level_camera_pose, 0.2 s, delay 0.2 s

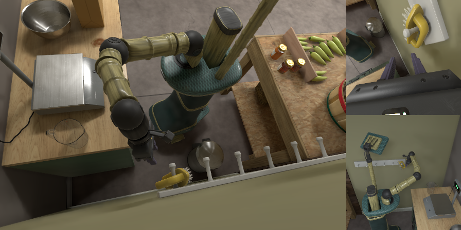R 29 632 109, 33 90 -27, -4 -27 -96, 42. Camera 1004, 14 92 37, 99 -15 0
R507658277533590473496473404042

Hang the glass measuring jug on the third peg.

R493664285536589471486475404042
